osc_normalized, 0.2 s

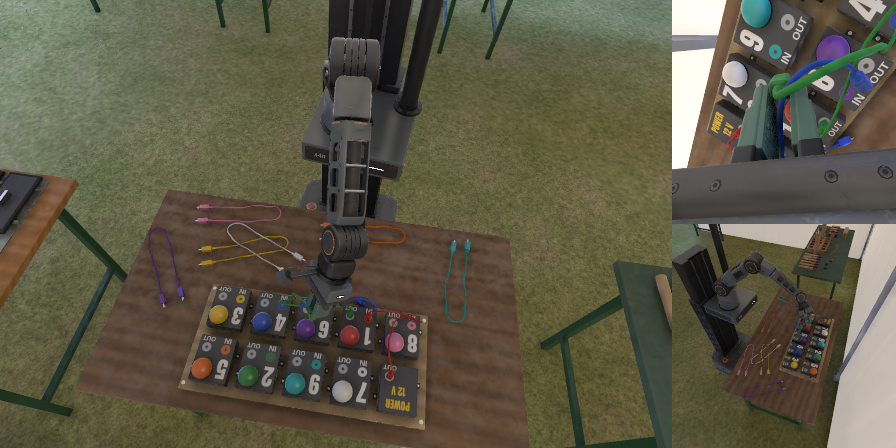R 655 90 219, 44 -15 -88, -71 -67 -24, 13. Base. Camera 952 184 1058, -52 -11 -84, -27 96 3

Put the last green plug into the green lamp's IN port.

[0.217, -0.213, -0.099, -0.120, 0.153, 0.009, 1.00, 0.000, 0.000, 0.000]
